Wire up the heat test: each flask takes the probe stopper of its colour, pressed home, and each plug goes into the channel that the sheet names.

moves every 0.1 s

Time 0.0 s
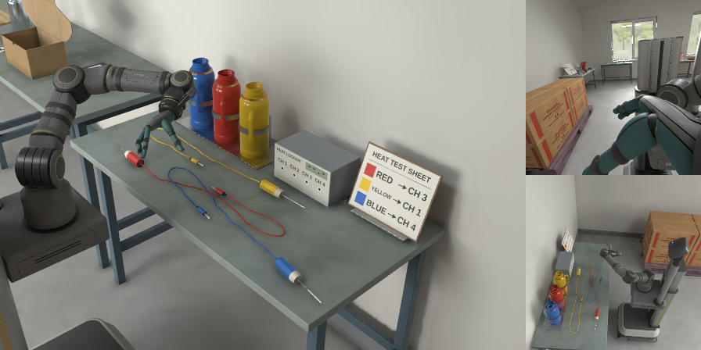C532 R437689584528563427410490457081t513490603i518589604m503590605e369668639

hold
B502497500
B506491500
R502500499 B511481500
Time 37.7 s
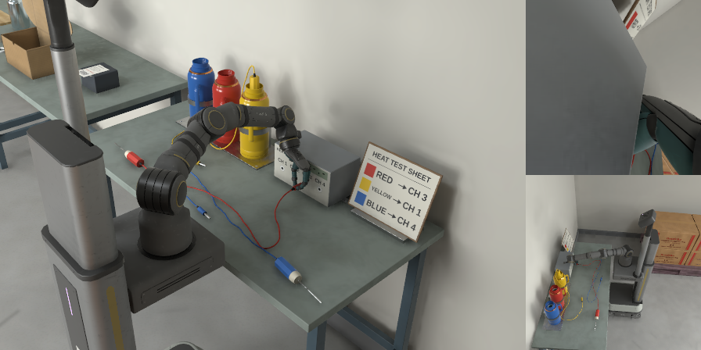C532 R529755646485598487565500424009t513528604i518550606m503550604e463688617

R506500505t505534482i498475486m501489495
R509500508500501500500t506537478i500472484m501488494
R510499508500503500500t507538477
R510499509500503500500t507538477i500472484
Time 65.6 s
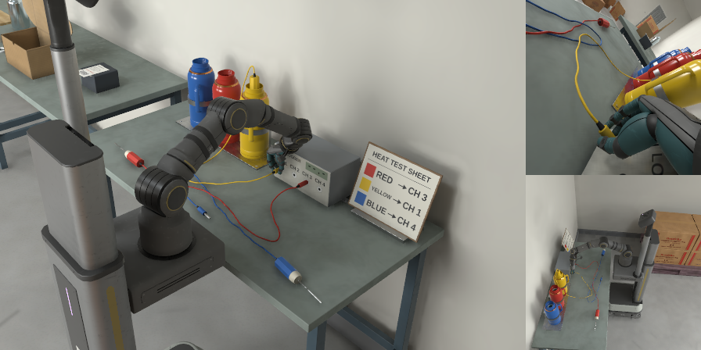C532 R514756670510599509432500574017t515525604i517555606m501554605e478673602

Rt498484500i500514499m501515500
Rt499489500m502510500
Rt499495500
Ri500501500
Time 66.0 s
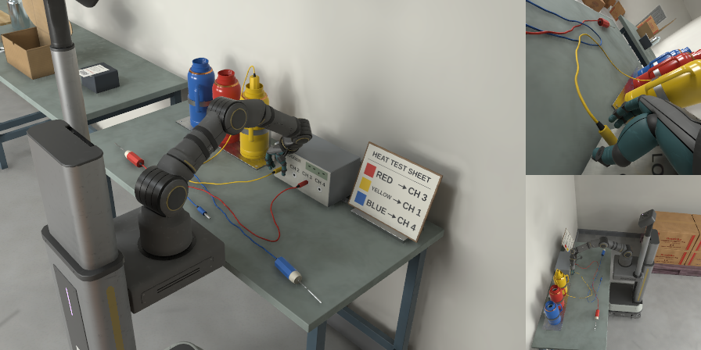C532 R514756670510599509432500574044t513511605i517568605m503568605e478673602

hold
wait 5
R499496498
R496486496
R492476493500502500500
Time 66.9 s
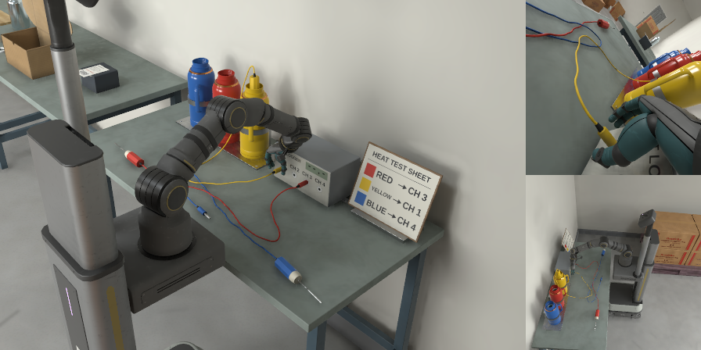C532 R513755670510599509432500574045t513511605i517568605m503568605e478672601

R485467490500505501500
R475464488501509502500
R463464488501514504500
R453467490502519506500
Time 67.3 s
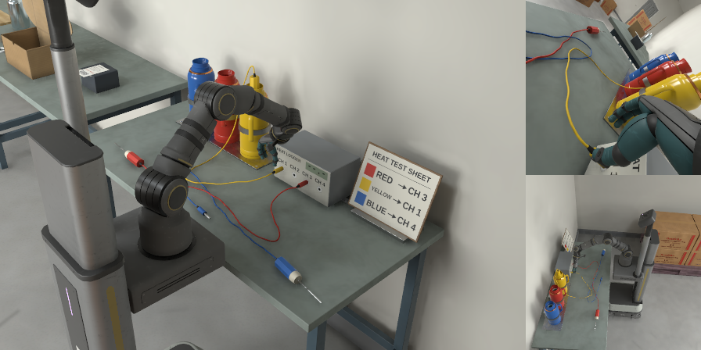C532 R505743666508599509440498580045t513511605i517568605m503568605e471660597

R446472493503522507500
R442477496504522508500
R439482499504522509500
R439485502504522510500
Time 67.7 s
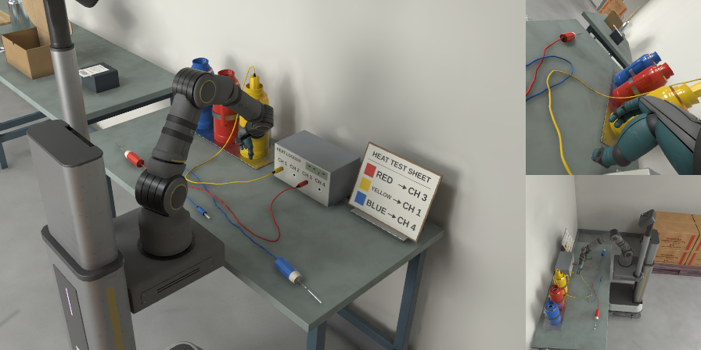C532 R487736666503599512462490592045t513511605i517568605m503568605e460648588

R439488503504522511500
R440490505505521511500
R440492506505521512500
R440494507504521512500
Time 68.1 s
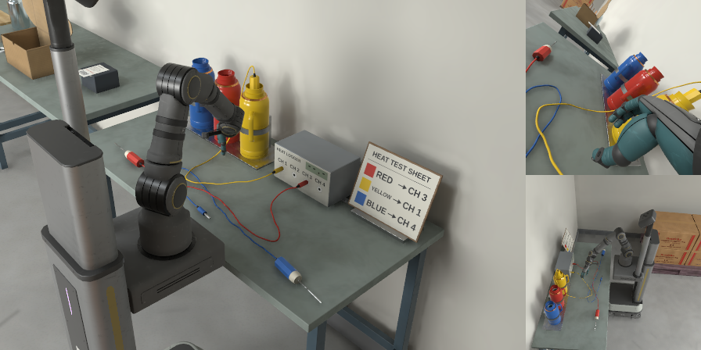C532 R467732668494598518486481597045t513511605i517568605m503568605e451642581

R440496508504521512500
R441498508504521512500
R442500508503520512500
R444501508502520512500
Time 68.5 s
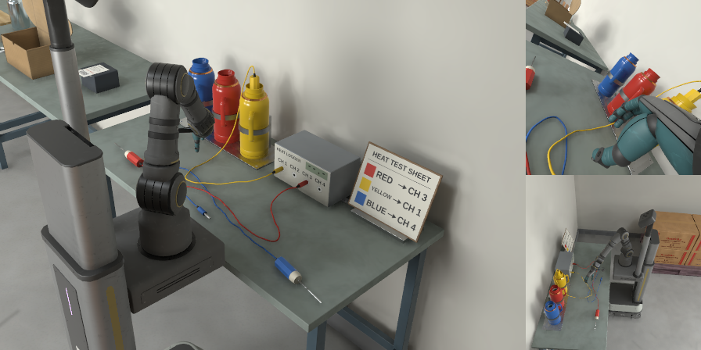C532 R448731671487596525510477597045t513511605i517568605m503568605e445640578

R446503509502520511500
R447504510502520511500
R446506512502520510500
R443507514502521510500
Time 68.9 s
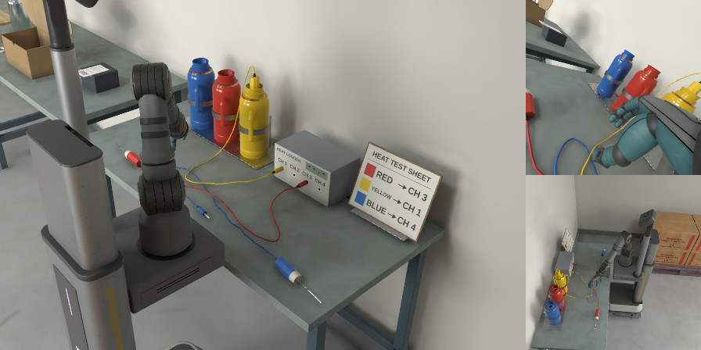C532 R431733675481594530533477592045t513511605i517568605m503568605e435640580

R440510516502523509500
R439513517503524508500e433523510
R439517519503524507500e433530511
R440521521503524506500
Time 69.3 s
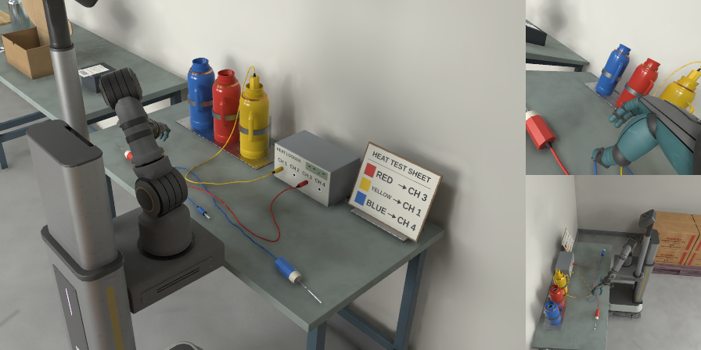C532 R413737681482591537557479579045t513511605i517568605m503568605e416646584

R446528522503523505500
R453535521502522504500
R466536518501518503500
R479533514
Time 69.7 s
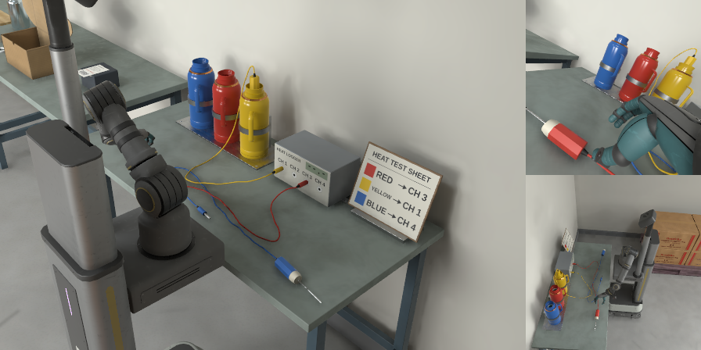C532 R398747688488590543574479564045t513511605i517568605m503568605e403659591

R489523509500506502500
hold
hold
hold
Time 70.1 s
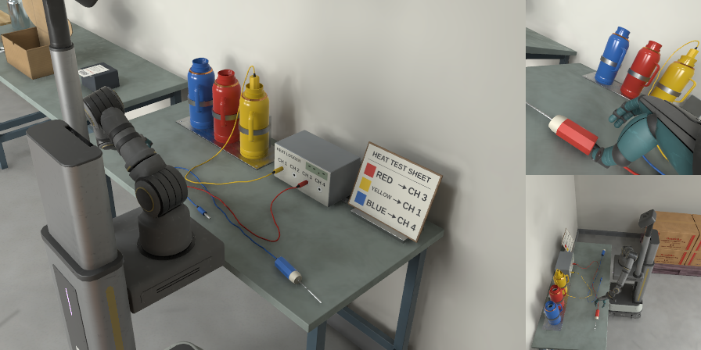C532 R396752690488590543576480562045t513511605i517568605m503568605e401664595

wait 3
R501499501
R502499501
R502499501
hold
hold
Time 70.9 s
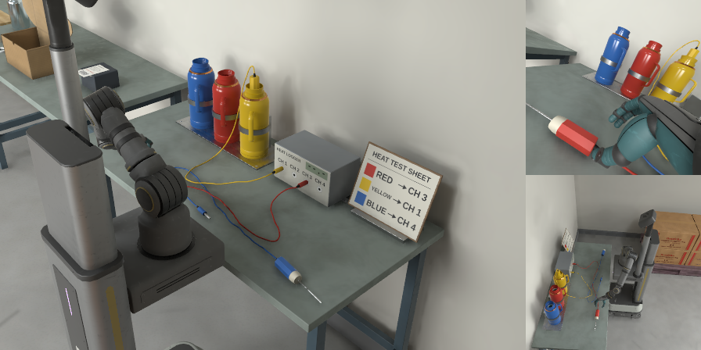C532 R397752690488590543576480562045t513511605i517568605m503568605e401665595

hold
R500507504
R499514507
R498521510500499500500
R498523511
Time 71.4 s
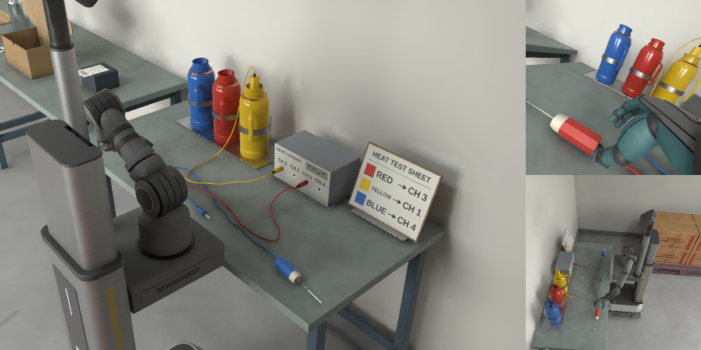C532 R396755692488590543576480562045t513511605i517568605m503568605e400668597

R498522511
R498520509e494520508
R499517508
R499514507
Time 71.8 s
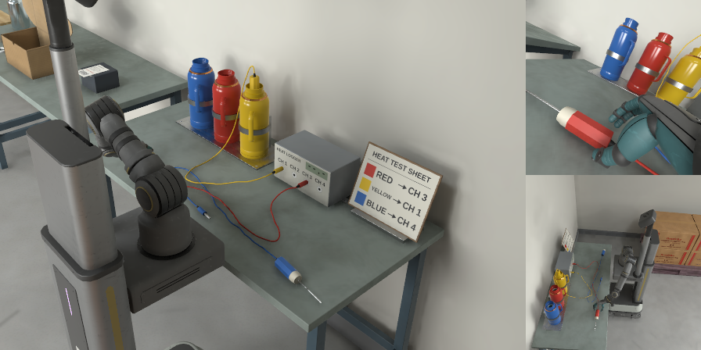C532 R395762695488590543576480562045t513511605i517568605m503568605e399674600

R499509505
hold
hold
hold
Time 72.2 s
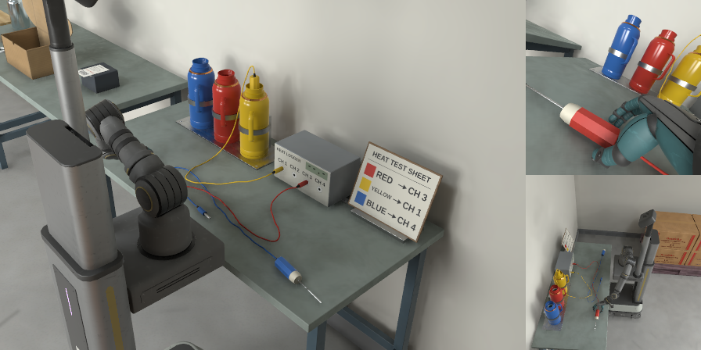C532 R395764697488590543576480562045t513511605i517568605m503568605e398676601

hold
Rt500503500i500497500m500497500
Rt500505500i500495500m500495500
Rt500505500i500495500m500495500
Rt500505500i500495500m500495500
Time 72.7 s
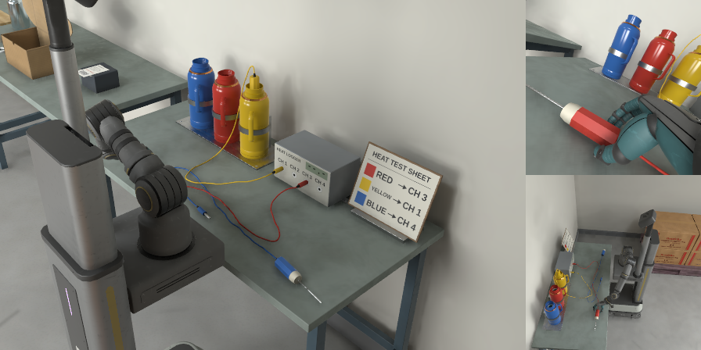C532 R395764697488590543575480563036t513515605i517563605m503564605e398677601

Rt500504500i500495500m500495500
Rt500504500i500495500m500495500
Rt500504500i500495500m500495500
Rt500499500i501500500m500495500
Rt500502500i500498500m500499500
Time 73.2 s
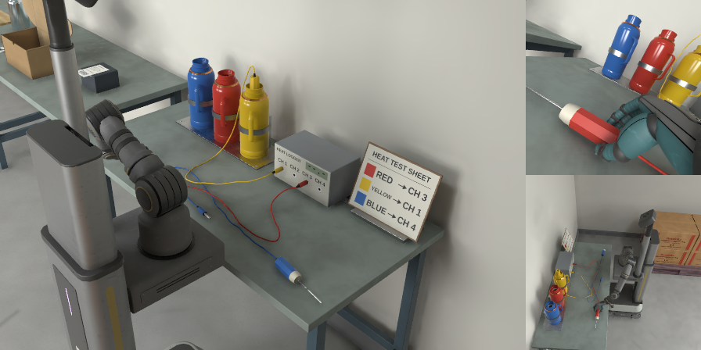C532 R395764697488590543576480562029t513517605i518559606m503558606e398676601

Rt500510498i500494498m500498499
Rt501518495i499489497m500497498
Rt502522494i499487496m500494498
R501498500m500494498
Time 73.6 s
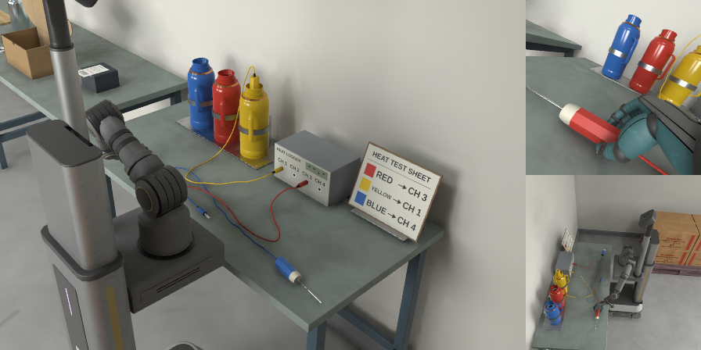C532 R395764697488590543575480563026t513519604i517558605m503558605e398677601

R501489500i500486496m500493498
R501477500
R501461500
R501447500
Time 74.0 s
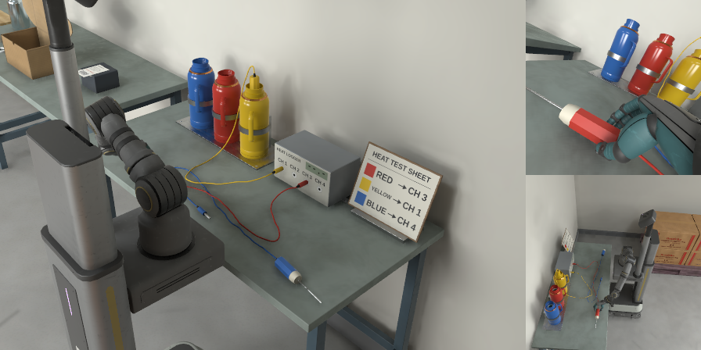C532 R395760697488590543575480563026t513519604i518558605m503557605e400673601

R501439500e518464487
R502437500e519465486
R501445499e517472487
R502457499e514479491
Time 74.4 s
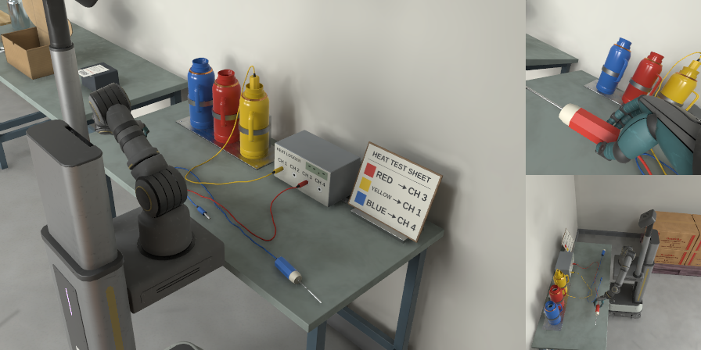C532 R395740697488589543576480562026t513519604i518557605m503557605e406662597

R501473499e509488494
hold
R501494500
hold
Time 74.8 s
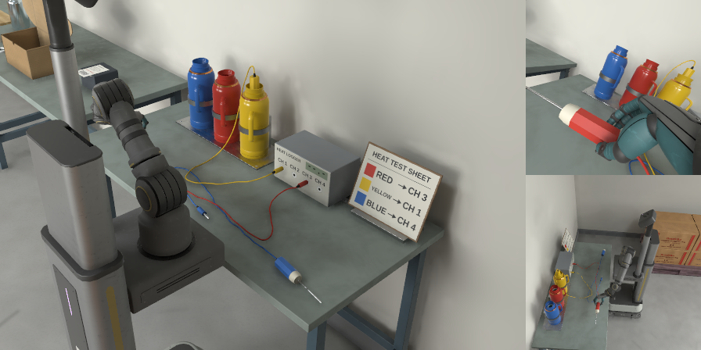C532 R395734697488590543575480563026t513519604i518557605m503557605e408659595

hold
hold
hold
B502507499
B507519499
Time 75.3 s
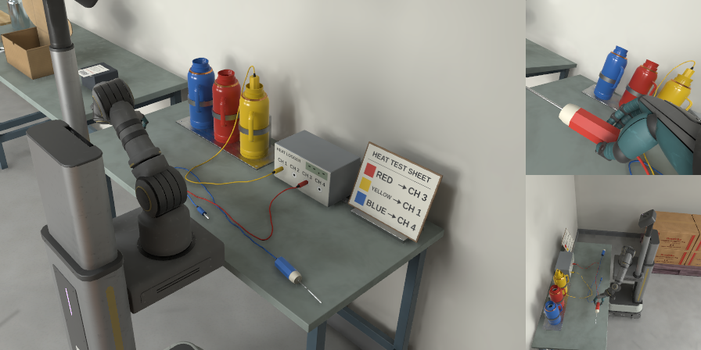C532 R395734697488590543576480562026t513519604i518557605m503557605e408659596

B513534500
B518545501
B521553500
B522556500
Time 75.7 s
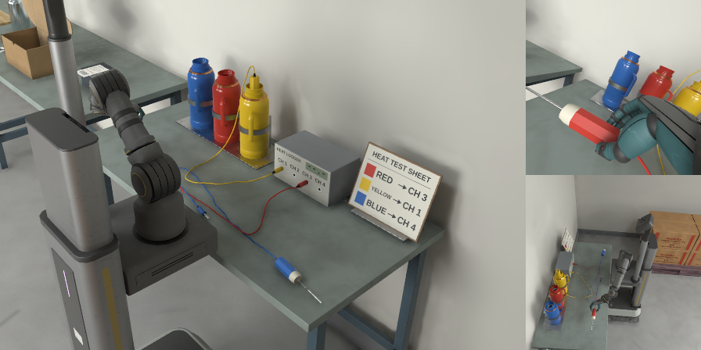C532 R388734715488590543576480562026t513519604i518557605m503557605e401659614

B522555500
B519549500
B516540500
B511528500
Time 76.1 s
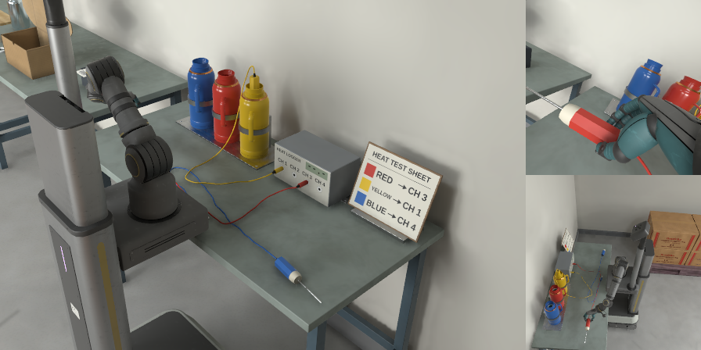C532 R381734737488590543576480562026t513519604i518557605m503557605e394659635

B506515500
hold
hold
hold
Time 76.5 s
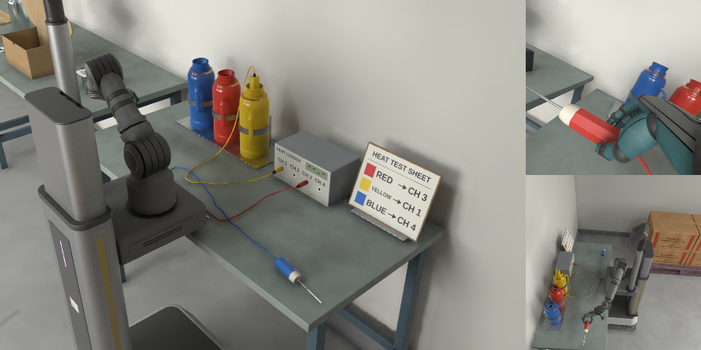C532 R380734740488590543576480562026t513519604i518557605m503557605e393658639

hold
hold
hold
R502489500497498498500
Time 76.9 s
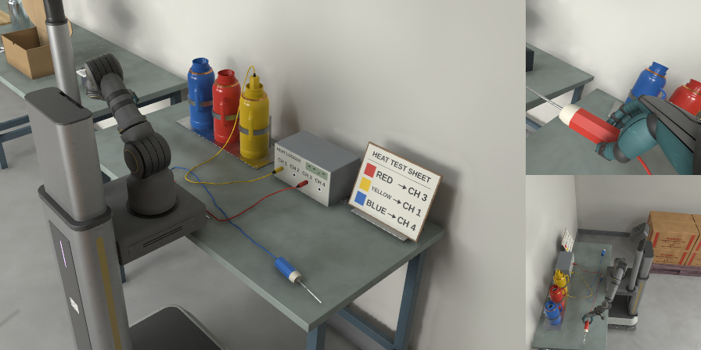C532 R380734740488590543576480562026t513519604i518557605m503557605e393659639

R502478500494495496500
R504462501490492492500
R506451500487489490500
R510443500485488487500
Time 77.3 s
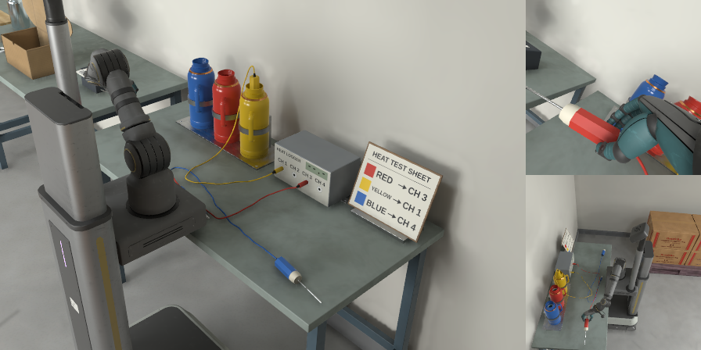C532 R381723740493594532568481571026t513519604i518557605m503557605e398655639

R514440500484487486500
R518441499484486485500
R522442499484486484500
R526444498485486483500
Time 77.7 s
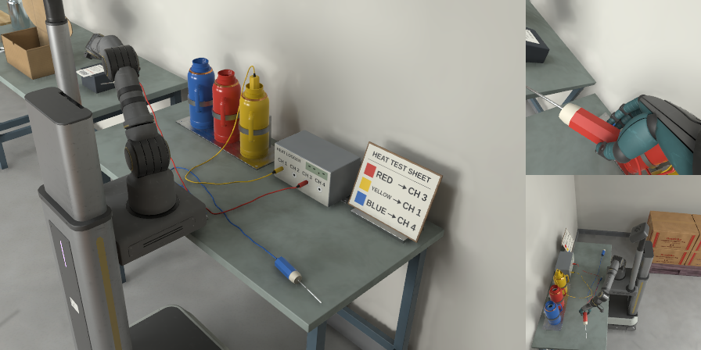C532 R386705740505599516554484582026t513519604i518557605m503557605e405652638

R529445498486486482500e509498501
R532447497487486482500
R535449497488486482500
R537452497488486481500
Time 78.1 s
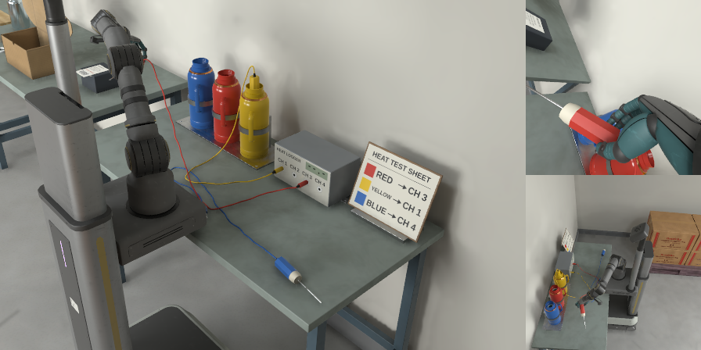C532 R397688739523597504538487591026t513519605i518557605m503557605e408651639

R540455497489486480500
R543458498490486479500
R545460498491486479500
R547462498492487479500
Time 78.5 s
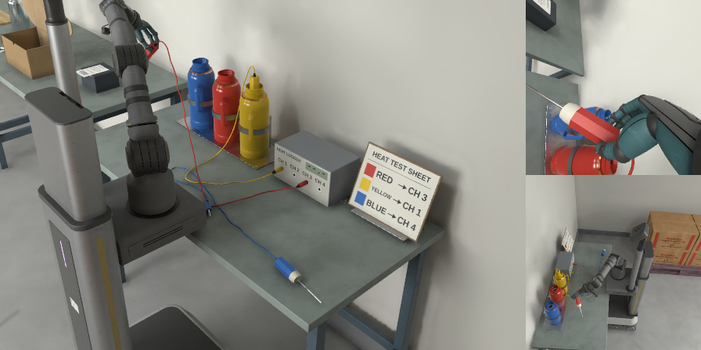C532 R408676738541591499524490597026t513519605i518557605m503557605e411651639

R548465498493487479500
R547469499494488480500
R545474500495488481500
R540480500496490484500e519493494
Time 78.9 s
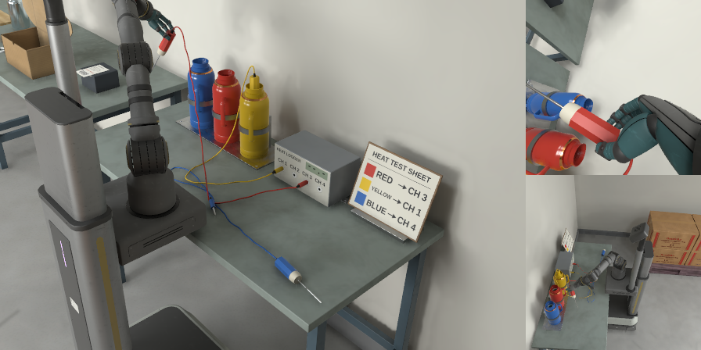C532 R425665738562579500507494600026t513519605i518557605m503557605e415649638

R532485500498492487500e525495497
R525489501499494490500e530498500
R520492501499494491500e534502504
R518492501499495492500e539507508
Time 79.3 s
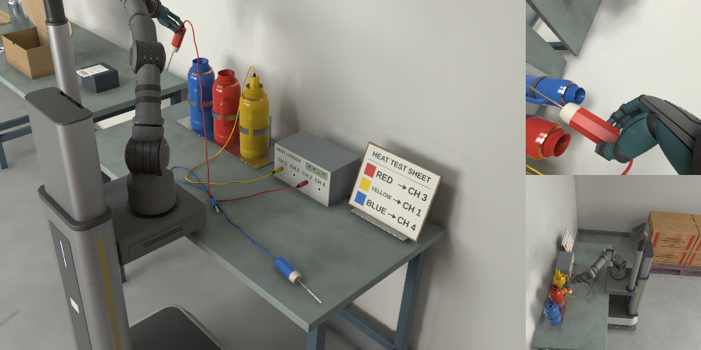C532 R433662738571571503499496600026t513519605i518557605m503557605e423648638

R515492500499496493500e542512512
R513491499501497496500e538514513
R509491499e526511509
hold
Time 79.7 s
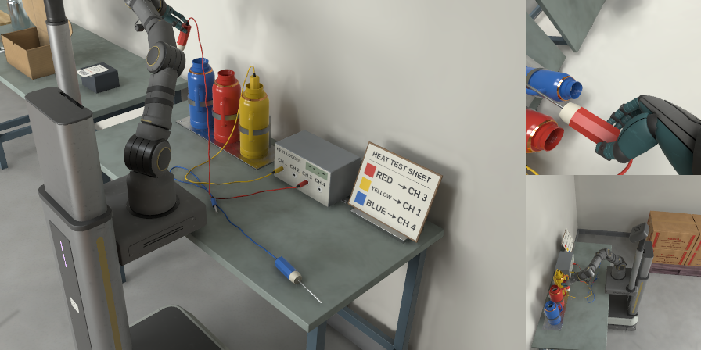C532 R437660739574567506496497600026t513519605i518557605m503557605e435651641

hold
hold
hold
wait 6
R501500499
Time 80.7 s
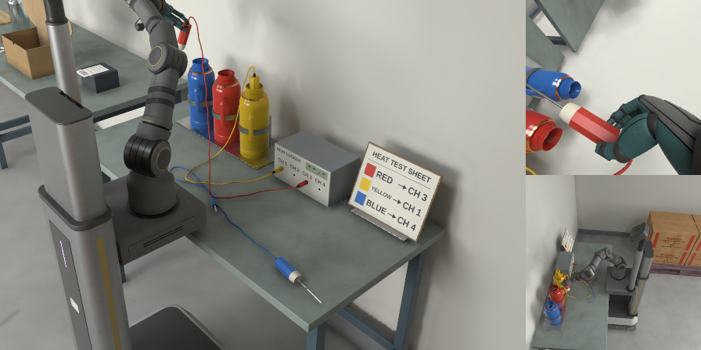C532 R437660739574567506495496600026t513519605i518557605m503557605e436652642

Re503494499
Re504489498
Re506483497
R501500499e506480496
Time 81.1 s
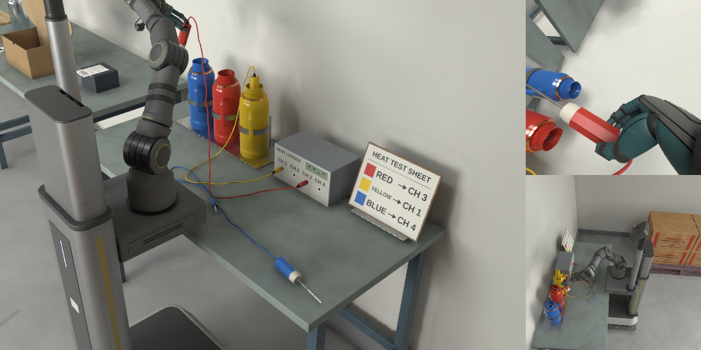C532 R437660739574567506495496600026t513519605i518557605m503557605e437649641

Re507477496
Re507475497
Re507473497
Re507472498
